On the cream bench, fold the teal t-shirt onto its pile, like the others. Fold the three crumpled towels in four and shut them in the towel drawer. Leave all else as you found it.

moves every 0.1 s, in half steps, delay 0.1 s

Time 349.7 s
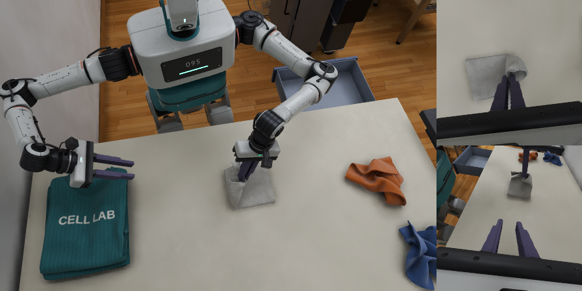C562 R431721345576564513517500401032e340693398 L521740346471593480407467484006e584697417

L538516507499500525500
L536518507499500525500
L534520505499500525500
L534522505499502525500
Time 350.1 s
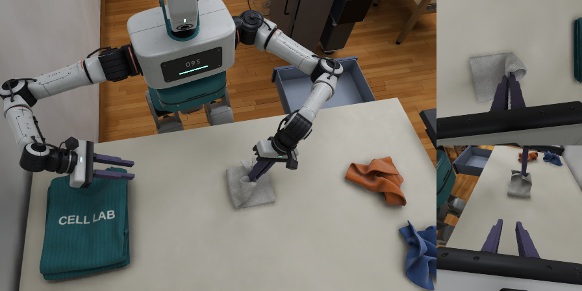C562 R431721345576564513517500401032e340693398 L529744347453586479415450485006e590704427

L532524506497502525500
L527526505498502523500
L525526503498502521500
L519520502499500516500
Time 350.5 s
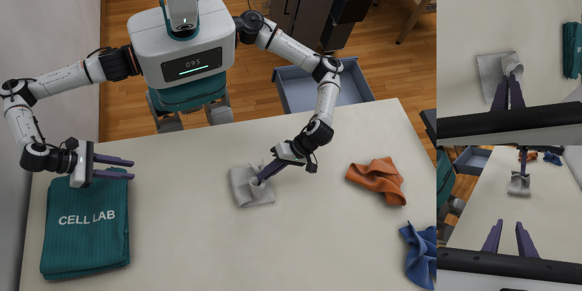C562 R431721345575564513517500401032e340693398 L535749348439576479425436487006e593711434

L515516503500500512500
L507508503499500506500
hold
L500500500
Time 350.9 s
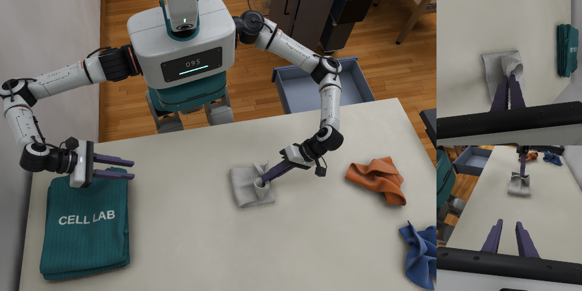C562 R431721345575564513517500401032e340693398 L537751348434572479428431487006e593713436

hold
hold
hold
L502502502500500502500
L506504501499502506500
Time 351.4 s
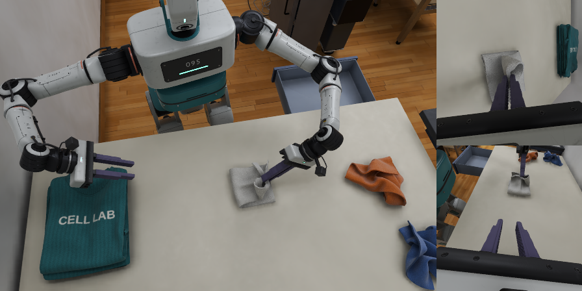C562 R431721345575564513517500401032e340693398 L537752349434572479428431487006e593713436

L511508502500502512500
L515512503501502514500
L515512503499502515500
L513512503499502515500
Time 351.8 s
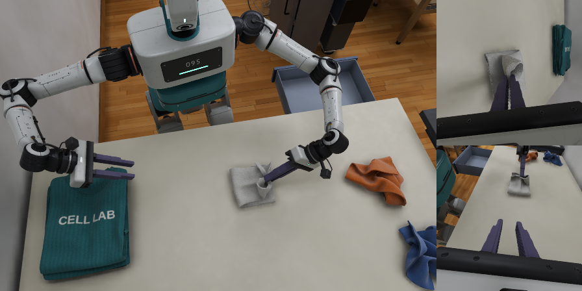C562 R431721345575564513517500401032e340693398 L540754349427565480435425489006e593716437

L513514503499502515500
L513516503499502515500
L511518504498502513500
L509516502498502513500
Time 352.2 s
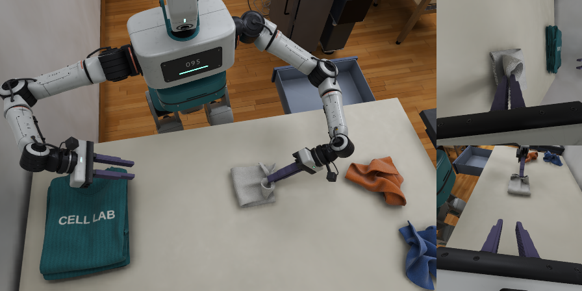C562 R431721345575564513517500401032e340693398 L543758350420556480444417490006e592720438

L507512503500502510500
L504510501501500506500
L502506500500500502500
hold
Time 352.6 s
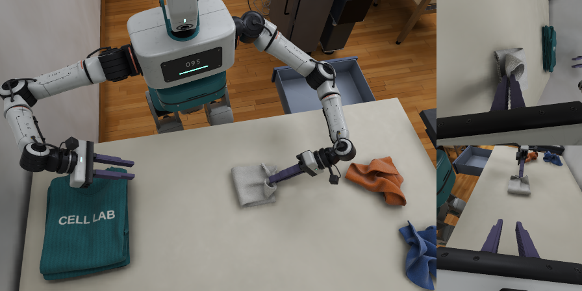C562 R431721345575564513517500401032e340693398 L544759350417553481448415490006e591721437

hold
hold
L498492500500500498500
L496484499501500496500
L493476497500498492500
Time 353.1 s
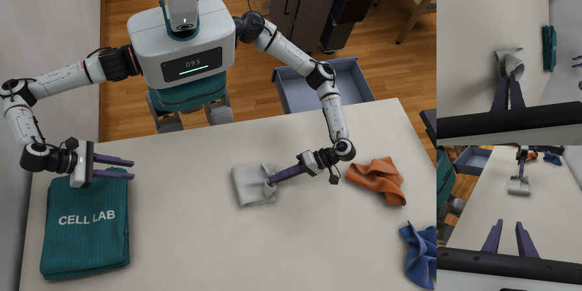C562 R431721345575564513517500401032e340693398 L543758350418555481446416490006e591720437

L491470498502498487500
L489468496501500485500
L485470495501500485500
L480470494502500487500
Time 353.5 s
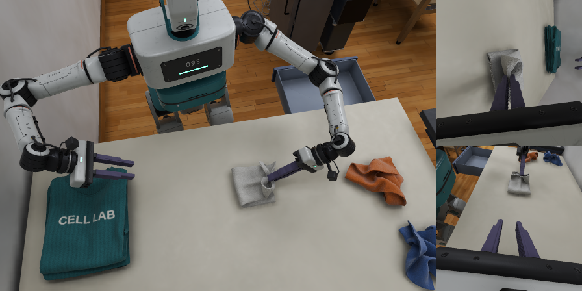C562 R431721345575564513517500401032e340693398 L541751349425563481438422489006e592716437

L476468495502500489500
L472470493502500491500
L470474494502500491500
L468480492500500492500
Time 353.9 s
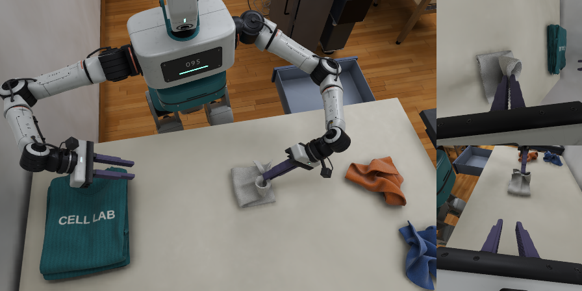C562 R431721345575564513517500401032e340693398 L536745348429568482433427488006e592712433

L468484492500500492500
L466490493
L468494492
L473498495
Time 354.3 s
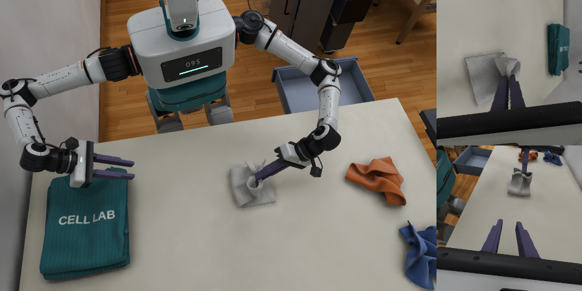C562 R431721345575564513517500401032e340693398 L528742346432571482430430488006e590710429

L479500496
L489500498
hold
hold
